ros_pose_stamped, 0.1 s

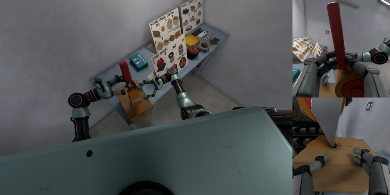R 444 -55 204, -28 93 -24, 94 32 14, 60, tips 0 -39 145, 12 38 147, -12 38 147. L 413 23 388, 25 -97 1, -96 -25 9, 17, tips 0 18 145, 12 -18 146, -12 -14 145. Base. Camera 111 -12 814, 43 -8 -90, -19 -98 0
right_pose: {position: {x: 0.4443, y: -0.0554, z: 0.2037}, orientation: {x: -0.422, y: -0.666, z: -0.402, w: 0.465}}
right_gripper: {position: 0.0600}
right_thumb: {thumb_x: 0.0000, thumb_y: -0.0392, thumb_z: 0.1452}
right_index: {index_x: 0.0115, index_y: 0.0378, index_z: 0.1466}
right_middle: {middle_x: -0.0115, middle_y: 0.0379, middle_z: 0.1466}
left_pose: {position: {x: 0.4132, y: 0.0235, z: 0.3882}, orientation: {x: 0.574, y: -0.404, z: 0.542, w: 0.462}}
left_gripper: {position: 0.0166}
left_thumb: {thumb_x: 0.0000, thumb_y: 0.0176, thumb_z: 0.1446}
left_index: {index_x: 0.0115, index_y: -0.0182, index_z: 0.1459}
left_middle: {middle_x: -0.0115, middle_y: -0.0141, middle_z: 0.1451}
base: {forward: 0.0000, left: 0.0000, turn_left: 0.000}

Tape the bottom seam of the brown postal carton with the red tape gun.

right_pose: {position: {x: 0.4401, y: -0.0558, z: 0.1967}, orientation: {x: -0.413, y: -0.678, z: -0.395, w: 0.463}}
right_gripper: {position: 0.0693}
right_thumb: {thumb_x: 0.0000, thumb_y: -0.0480, thumb_z: 0.1454}
right_index: {index_x: 0.0115, index_y: 0.0382, index_z: 0.1466}
right_middle: {middle_x: -0.0115, middle_y: 0.0388, middle_z: 0.1470}
left_pose: {position: {x: 0.4086, y: 0.0230, z: 0.3843}, orientation: {x: 0.581, y: -0.400, z: 0.546, w: 0.452}}
left_gripper: {position: 0.0018}
left_thumb: {thumb_x: 0.0000, thumb_y: -0.0050, thumb_z: 0.1338}
left_index: {index_x: 0.0115, index_y: 0.0033, index_z: 0.1364}
left_middle: {middle_x: -0.0115, middle_y: -0.0035, middle_z: 0.1411}
base: {forward: 0.0033, left: 0.0099, turn_left: -0.021}
